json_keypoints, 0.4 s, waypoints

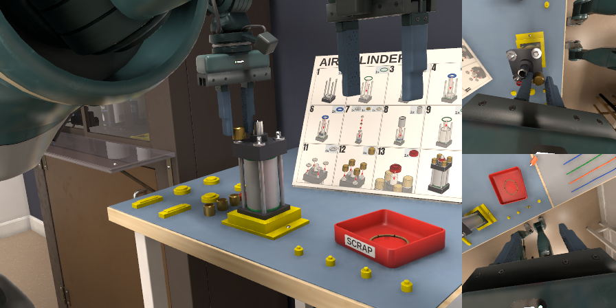R 361 -248 251, 1 0 -100, -23 -97 0, 78. L 425 53 174, 0 1 -100, -95 32 0, 26. Base. Camera -113 -530 310, 65 73 -22, 73 -68 -8
{"right": {"points": [360.0, -247.1, 370.6, 372.6, -200.1, 250.5, 349.7, -295.2, 250.7]}, "left": {"points": [424.4, 52.3, 294.1, 403.1, 60.5, 174.0, 446.9, 45.8, 174.1]}, "base": [0.0, 0.0, 0.000]}

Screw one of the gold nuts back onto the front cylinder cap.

{"right": {"points": [360.3, -246.9, 371.0, 372.9, -199.9, 250.9, 350.1, -294.9, 251.1]}, "left": {"points": [424.1, 51.7, 294.2, 401.7, 52.8, 174.1, 447.9, 52.2, 174.4]}, "base": [-0.1, 0.0, 0.000]}
